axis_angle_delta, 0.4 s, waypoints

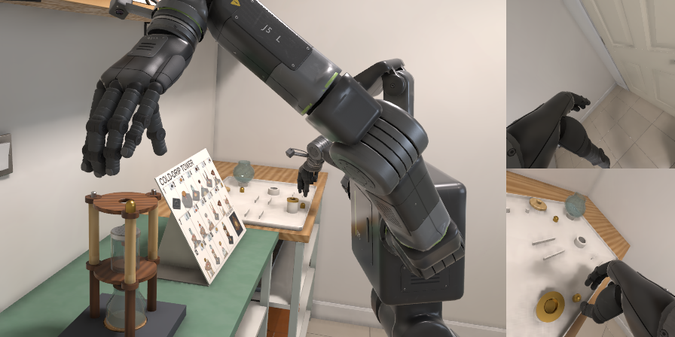R 108 -819 70, 0 -2 -100, 11 -99 2, 30, tips 15 24 124, 24 69 126, 7 69 125, -10 40 66, -21 39 59. L 518 479 468, 0 0 -100, -47 -88 0, 96, tips 15 12 123, 21 -106 124, 4 -106 125, -13 -107 122, -28 -104 102. Base. Camera 407 1069 597, -5 -97 -23, -100 4 6

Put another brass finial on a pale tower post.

right position: -0.3 -0.7 -4.3; rotation: -0.61 -0.26 -0.75 1.3; gripper: 2.9; index: 0.0 0.0 0.0; ring: 0.0 0.0 0.0; little: 0.0 0.0 0.0
left position: 0.0 0.0 0.1; rotation: 0.09 -0.99 -0.07 0.1
base: 0.0 0.0 0.0
